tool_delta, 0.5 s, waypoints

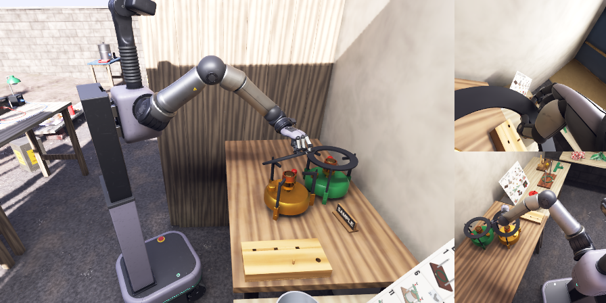R 266 431 763, 26 87 -41, 41 -48 -77, 12, tips 13 23 92, 14 56 92, 5 38 53, -8 37 47. Base. Camera 697, 0 48 88, 100 1 0

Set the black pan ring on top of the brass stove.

R496490563537501502488t502525479i506472482m500500500r500500500 B500500500
